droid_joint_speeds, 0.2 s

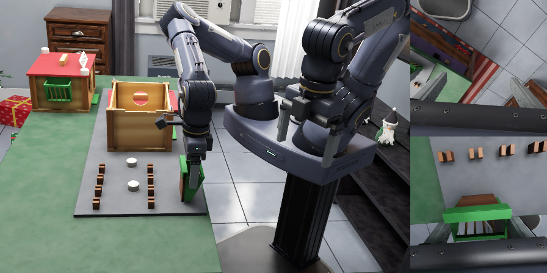R joints -9 66 40 79 -58 70 -84, 486 65 77, 1 0 -100, -49 -87 0, 85. L joints 5 9 -4 92 -20 76 -4, 419 344 273, 0 0 -100, 0 100 0, 110. Torso joints 528. Base. Camera 1052 793 660, -57 -69 -45, -80 60 8

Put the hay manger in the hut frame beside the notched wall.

[-0.03, -0.14, 0.07, -0.05, 0.11, 0.16, -0.06, 0.31, 0.00, 0.00, 0.00, 0.00, 0.00, 0.00, 0.00, 0.00, 0.000, 0.000, 0.000, 0.00]
